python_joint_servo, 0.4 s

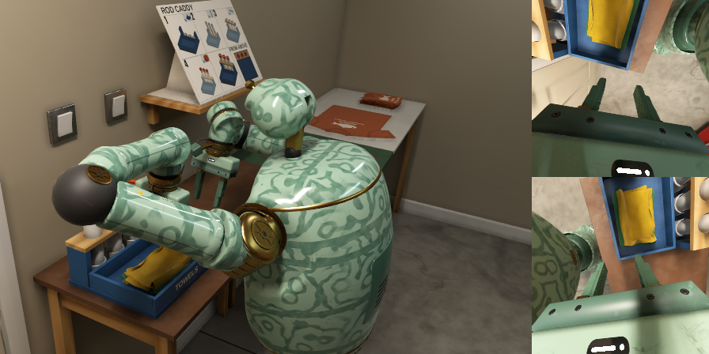R joints 98 17 -59 130 -132 132 153, 333 -14 221, 9 23 -97, 100 1 9, 50. L joints 147 49 -107 140 148 -102 27, 336 191 221, 11 7 -99, -99 0 -11, 50. Torso joints 244. Base. Camera -244 943 805, 36 -83 -42, -90 -43 7
right.servo_j([1.708, 0.289, -1.036, 2.263, -2.312, 2.307, 2.665])
right.gripper.move(0.050)
left.servo_j([2.572, 0.858, -1.859, 2.448, 2.582, -1.778, 0.464])
left.gripper.move(0.050)
torso.move(0.244)
base.move(0.000, 0.000, 0.000)

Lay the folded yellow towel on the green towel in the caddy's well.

right.servo_j([1.752, 0.278, -1.006, 2.232, -2.275, 2.331, 2.651])
right.gripper.move(0.110)
left.servo_j([2.621, 0.856, -1.846, 2.412, 2.663, -1.817, 0.448])
left.gripper.move(0.110)
